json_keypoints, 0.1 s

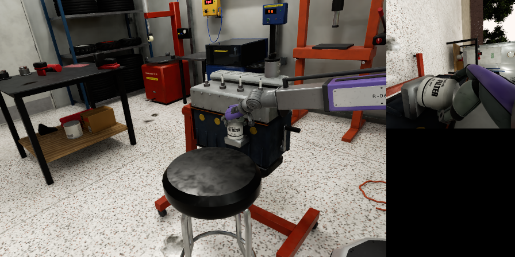R 396 -679 791, -39 -50 -77, 79 -61 0, 68, tips 13 5 123, 24 87 123, 6 88 123, -9 30 73, -16 31 63. Camera 941 360 1300, -28 -87 -40, -94 34 -9
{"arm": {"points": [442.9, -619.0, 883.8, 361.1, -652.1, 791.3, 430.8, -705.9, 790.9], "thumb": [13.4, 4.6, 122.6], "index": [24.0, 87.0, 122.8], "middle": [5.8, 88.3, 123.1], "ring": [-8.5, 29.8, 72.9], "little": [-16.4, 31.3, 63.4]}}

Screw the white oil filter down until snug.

{"arm": {"points": [462.5, -641.3, 883.6, 377.6, -649.3, 791.5, 415.2, -712.2, 791.4], "thumb": [19.5, 53.2, 109.4], "index": [21.6, 54.6, 118.9], "middle": [6.0, 64.5, 118.2], "ring": [-8.5, 28.8, 68.9], "little": [-16.0, 30.3, 59.4]}}
